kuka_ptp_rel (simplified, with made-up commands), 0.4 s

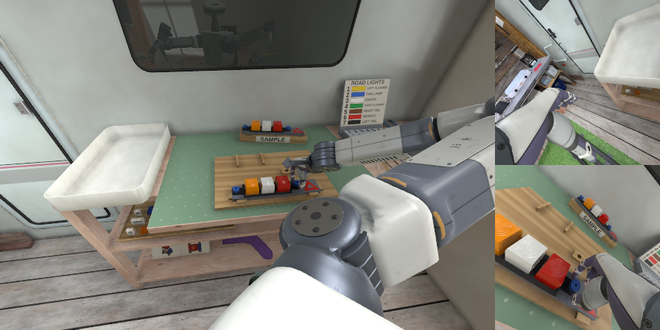R joints 59 135 -98 127 40 -33 80, 204 -613 55, 1 -1 -100, 63 -78 1, 14, tips 7 27 125, 24 67 126, 7 45 70, -10 41 62, -21 41 56. L joints 89 14 -68 86 53 -97 62, 625 2 258, 0 0 -100, -100 0 0, 96, tips 15 12 123, 21 -106 124, 4 -106 125, -13 -107 122, -28 -104 102. Torso joints 649. Base. Head -59 39. Camera 95 -74 552, 40 -67 -63, -86 -52 0

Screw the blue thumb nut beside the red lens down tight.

R: GRIP(0.0)
R: SET_thumb({thumb_x 5.1, thumb_y 11.9, thumb_z -1.2})
R: SET_index({index_x -3.0, index_y -11.9, index_z -2.3})
